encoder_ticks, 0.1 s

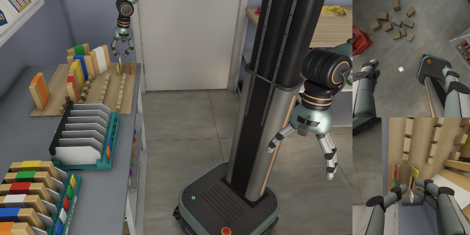R joints -45 60 72 72 -29 5, 175 -659 111, 14 -14 -98, 90 -40 18, 14, tips 0 -16 145, 12 15 147, -12 15 147. L joints -49 17 136 0 -79 116, 203 307 222, 16 16 -97, 21 -97 -12, 126, tips 0 75 145, 12 -74 147, -12 -74 147. Torso joints 935. Base. Camera 724 472 741, -47 -60 -65, -78 62 0
1541,2734,2864,2864,1722,2105,14,0,-16,145,12,15,147,-12,15,147,1492,2247,3599,2053,1144,3364,126,0,75,145,12,-74,147,-12,-74,147,935,0,0,2048

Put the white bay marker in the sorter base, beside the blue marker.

1642,2691,2696,2970,1690,1969,14,0,-16,145,12,15,147,-12,15,147,1493,2247,3599,2053,1144,3364,126,0,75,145,12,-74,147,-12,-74,147,935,0,0,2048
